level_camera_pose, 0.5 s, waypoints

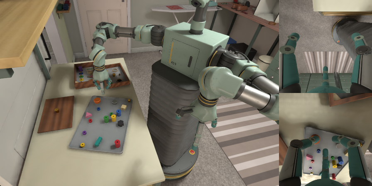R -213 678 800, 0 100 0, 93 0 -35, 41, tips 0 -28 147, 25 14 147, -25 14 147. L 234 524 390, 0 100 0, -69 0 72, 142, tips 0 82 147, 71 -41 147, -71 -41 147. Base. Camera 764, 2 66 75, 100 -3 0
R447670450500600500593500465041t500500500i500500500m500500500 L558631348500600500431500572142t500500500i500500500m500500500 B500500500

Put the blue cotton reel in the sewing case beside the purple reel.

R473672415500600499595500468042i499500500m500501500 L559631347500600500431500572142
